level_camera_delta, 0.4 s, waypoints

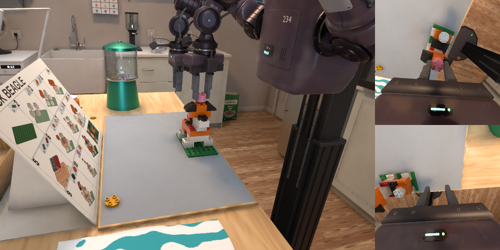R -25 254 915, 0 100 0, -27 0 96, 38. L 53 227 733, 0 100 0, 86 0 51, 30. Base. Camera 410, 2 41 91, 100 -5 0

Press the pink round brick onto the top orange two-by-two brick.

L500502498500500500470 B500500500
